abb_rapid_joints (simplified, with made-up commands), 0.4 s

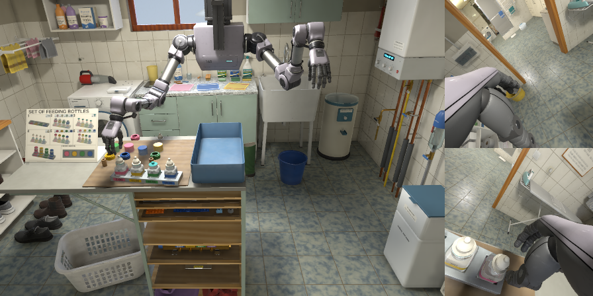R joints 29 25 75 17 -69 9, 617 -493 164, 0 -1 -100, 97 -26 0, 44, tips 14 17 124, 23 76 125, 5 76 125, -11 40 66, -27 38 59. L joints 57 27 95 27 -114 3, 592 424 471, 0 0 -100, -100 0 0, 96, tips 15 12 123, 26 -105 124, 5 -106 125, -16 -106 122, -40 -102 103. Torso joints 788. Base. Camera 1920 77 851, -88 -4 -47, -3 100 -3
T_ROB_R: MoveAbsJ [29.5,25.3,75.2,16.9,-69.1,8.6], v10, fine, tool0;
T_ROB_R: g_MoveTo 44.2;
T_ROB_R: Set_thumb [14.5,17.2,124.2];
T_ROB_R: Set_index [23.2,76.5,125.3];
T_ROB_R: Set_middle [5.0,76.3,125.3];
T_ROB_R: Set_ring [-11.3,39.9,66.1];
T_ROB_R: Set_little [-27.1,37.8,59.1];
T_ROB_L: MoveAbsJ [56.6,26.5,95.3,27.5,-114.3,2.6], v10, fine, tool0;
T_ROB_L: g_MoveTo 96.0;
T_ROB_L: Set_thumb [15.0,12.0,123.1];
T_ROB_L: Set_index [25.9,-105.4,124.4];
T_ROB_L: Set_middle [5.0,-106.2,125.3];
T_ROB_L: Set_ring [-16.1,-106.3,121.7];
T_ROB_L: Set_little [-39.7,-102.0,103.2];
Set_torso [788.1];
Set_base [0.0,0.0,0.0];

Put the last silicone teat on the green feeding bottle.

T_ROB_R: MoveAbsJ [29.6,25.3,75.1,16.9,-69.0,8.5], v200, fine, tool0;
T_ROB_R: g_MoveTo 44.4;
T_ROB_R: Set_thumb [14.6,17.2,124.3];
T_ROB_R: Set_index [23.6,76.8,125.3];
T_ROB_R: Set_middle [5.0,76.5,125.3];
T_ROB_R: Set_ring [-11.4,39.6,65.9];
T_ROB_R: Set_little [-27.3,37.8,58.6];
T_ROB_L: MoveAbsJ [56.7,26.5,95.2,27.4,-114.3,2.6], v300, fine, tool0;
T_ROB_L: Set_thumb [15.0,11.9,123.1];
Set_base [22.9,64.8,-8.5];
